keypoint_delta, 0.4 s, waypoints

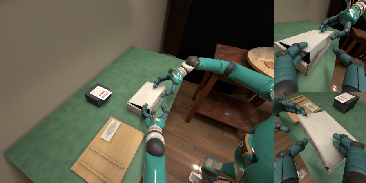R 144 523 504, -71 63 -32, -43 -2 90, 67, tips 0 -43 145, 12 41 147, -12 42 146. L 103 532 388, 11 22 97, 98 -16 -8, 66, tips 0 43 145, 12 -42 147, -12 -39 146. Base. Camera 641, 2 73 69, 100 -2 0

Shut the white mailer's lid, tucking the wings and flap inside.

R500502500502501496498502504t500500500i500499501m500499500 L486499481505501499497503501t500500500i500501500m500497500 B500500500
